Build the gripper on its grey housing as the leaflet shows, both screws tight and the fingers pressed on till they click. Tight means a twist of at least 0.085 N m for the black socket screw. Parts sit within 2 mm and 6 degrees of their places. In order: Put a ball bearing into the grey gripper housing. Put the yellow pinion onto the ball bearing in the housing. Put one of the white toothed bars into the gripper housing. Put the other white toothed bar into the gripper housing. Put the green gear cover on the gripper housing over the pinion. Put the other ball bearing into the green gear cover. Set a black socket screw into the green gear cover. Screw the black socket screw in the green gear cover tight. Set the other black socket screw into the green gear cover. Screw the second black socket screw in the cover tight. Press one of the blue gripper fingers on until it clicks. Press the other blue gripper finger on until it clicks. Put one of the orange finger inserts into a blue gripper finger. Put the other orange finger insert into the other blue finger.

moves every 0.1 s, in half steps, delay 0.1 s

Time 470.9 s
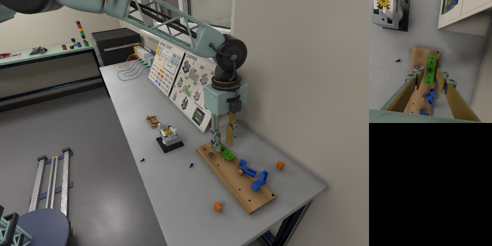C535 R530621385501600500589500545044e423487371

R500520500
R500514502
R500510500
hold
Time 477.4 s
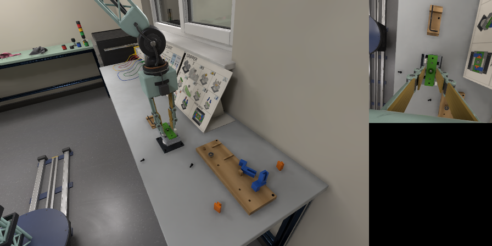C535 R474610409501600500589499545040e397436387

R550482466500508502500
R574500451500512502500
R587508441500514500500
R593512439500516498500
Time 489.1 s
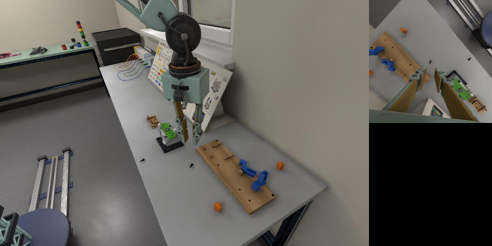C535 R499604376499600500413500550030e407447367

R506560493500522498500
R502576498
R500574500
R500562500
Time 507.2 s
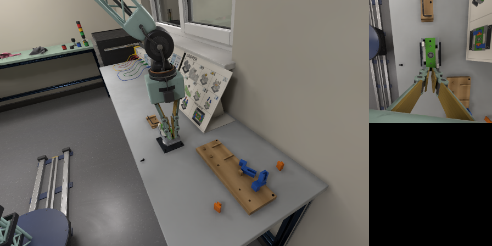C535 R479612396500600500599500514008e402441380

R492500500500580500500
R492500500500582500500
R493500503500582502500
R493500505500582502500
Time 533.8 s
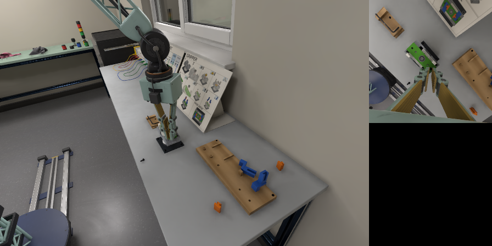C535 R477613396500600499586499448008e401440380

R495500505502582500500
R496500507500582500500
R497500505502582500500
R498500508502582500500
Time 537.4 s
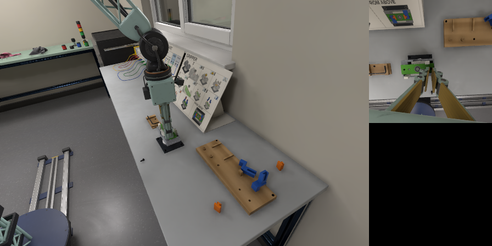C535 R476613398500600499512499401008e400439382

R503502503502548500505
R502502500502510500500
R503502497500466500500
R504502493500434500500
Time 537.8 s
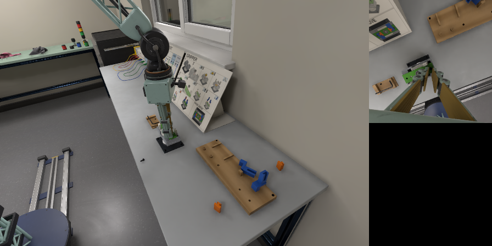C535 R476613399500600500508500400014e400440382

R502502492500420500500
R502502490500416500500
R504502493500416500500
R504502493500418500500
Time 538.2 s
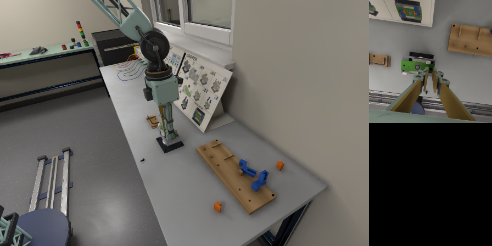C535 R477613397500600500558500419014e401440381

R503502495500418500500
R505502495500418500500
R507502495500420500500
R509502498500420500500
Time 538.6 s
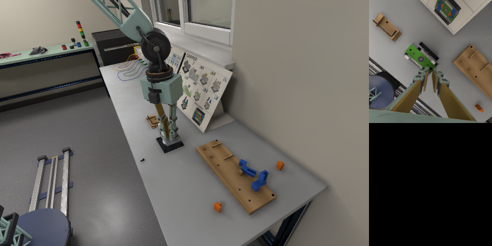C535 R478613396500600500594501467014e401440380

R510502500498418500500
R510502502498418500500
R507502504500424500486
R504502501500454500500
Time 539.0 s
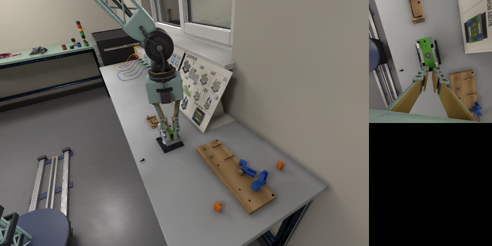C535 R480613396499600500597501525014e402441380

R500502500500492500500
R496502499500536498500
R494502499500568498500
R492502500500582500500
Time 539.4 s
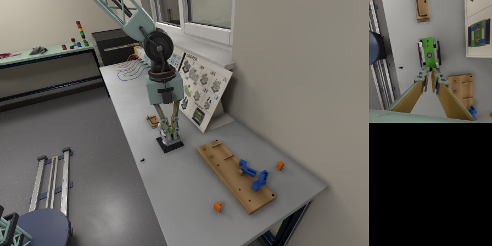C535 R479613396501600500600499508008e402441380

R494502501500584502500
R493502503500582502500
R493502505500582500500
R495502505502582500500
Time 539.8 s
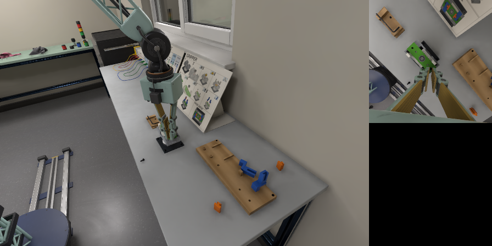C535 R477613396501600499586499448008e401440381

R495502505502582502500
R497502505502582502500
R496502507500582500500
R499504506502582500500
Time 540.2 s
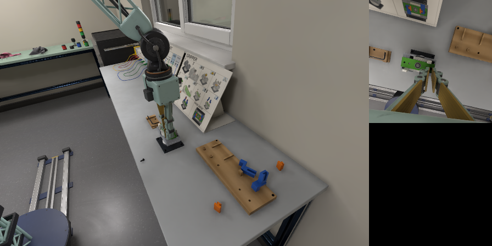C535 R476613398500600499541498409008e400439382

R501504506504582501500
R501504506502576500500
R501504504500550500500
hold
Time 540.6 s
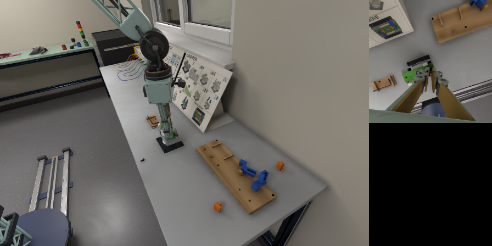C535 R476613399500600499491499400008e400440383

hold
hold
R500500500
hold
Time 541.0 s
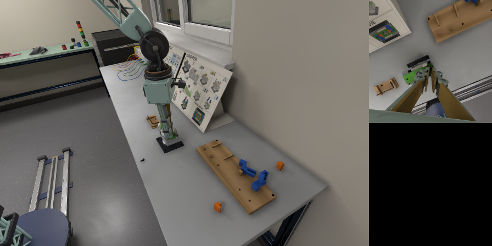C535 R476613399500600500490500400008e400439382

hold
hold
R500502500500498500510
R500504498500490500506
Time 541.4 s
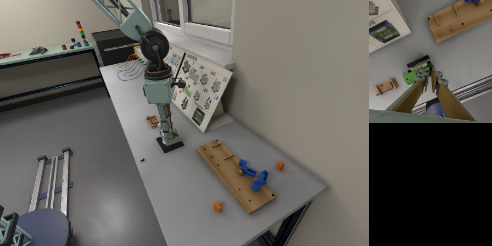C535 R476613399500600500491500400008e400440382

R501504496500462500500
R502504492500434500500
R502504490500420500500
R502504490500418500500
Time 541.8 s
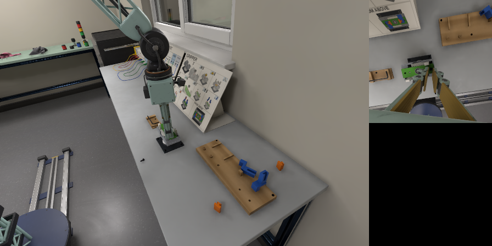C535 R476613398500600500531500405014e401439381

R502504492500418500500
R503504495500418500500
R505504495500418500500
R507504495498418500500
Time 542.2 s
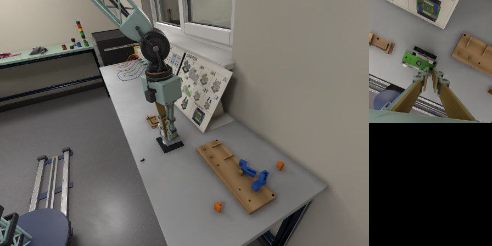C535 R477613396500600500580500440014e401440380

R507504497498418500500
R508504500500418500500
R508504500500418500500
R510504502500420500500
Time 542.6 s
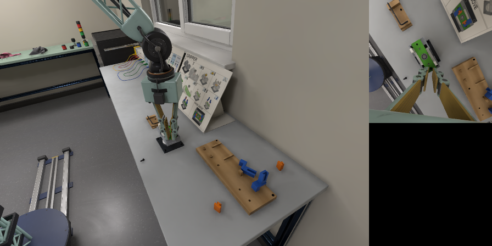C535 R479613396500600500600500497014e402441380

R507504504500426500486
R503504503500454500500
R500504502500492500500
R496504499500536498500
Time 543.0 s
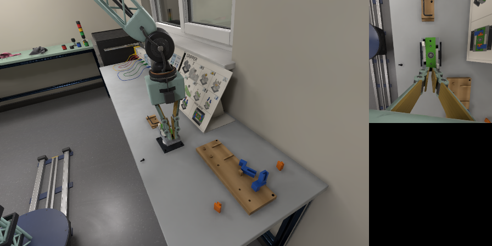C535 R480613396499600500595501530008e402442380

R492504498500568498500
R492502500500582500500
R491502502500584502500
R493502503500582502500
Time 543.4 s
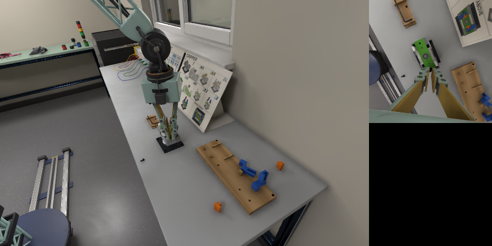C535 R478613396501600500597499477008e401440380

R493502505500584502500
R495502505502584502500
R495502505502584502500
R497502505502582500500
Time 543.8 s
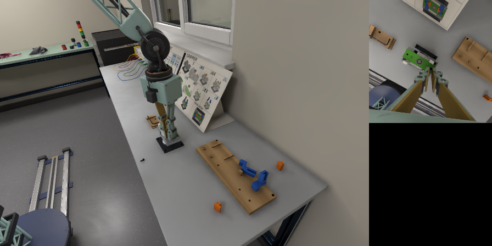C535 R476613397500600499561500421008e401440381

R496502507500582500500
R498502508500584500500
R498502508502584500500
R501502506502578500510
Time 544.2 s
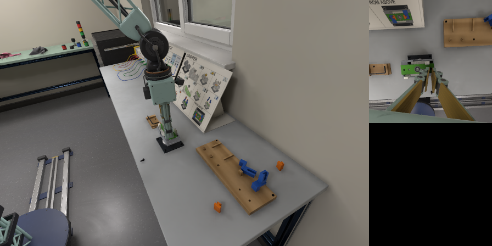C535 R476613398500600499513499401008e400439382

R501502504502550500506
R502502500502520500500
hold
R500504498502496500500
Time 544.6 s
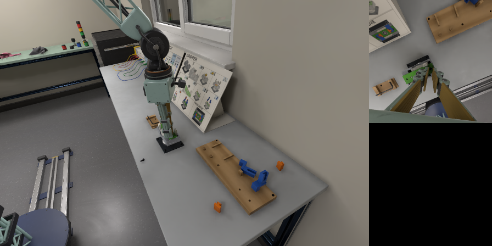C535 R476613399500600499491499400014e400440382

R501504496502466500500
R502504492500434500500
R500504490500420500500
R502504492500416500500
